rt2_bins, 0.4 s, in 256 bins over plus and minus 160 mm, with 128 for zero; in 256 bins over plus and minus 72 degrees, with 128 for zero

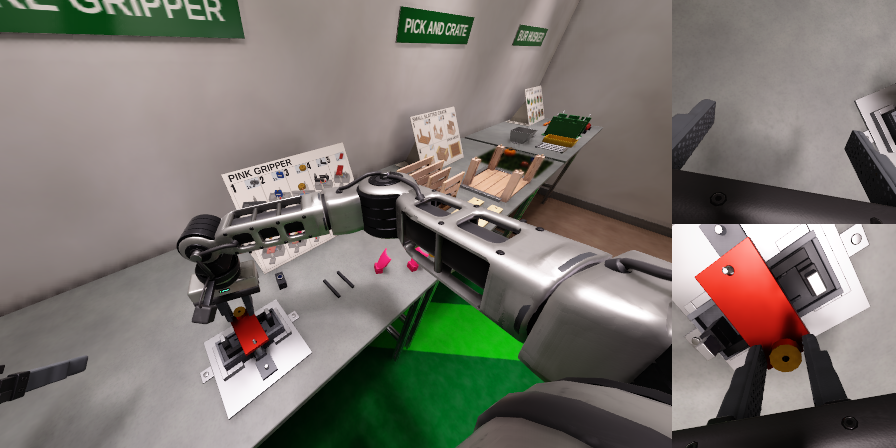R 445 36 83, 0 0 -100, 9 100 0, 31. L 410 296 176, 55 -20 -81, -34 -94 0, 110. Base. Camera 118 -37 525, 71 -34 -61, -43 -90 0

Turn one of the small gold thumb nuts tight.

0 128 128 128 128 128 129 219 128 128 128 128 128 128 0 128 128 128
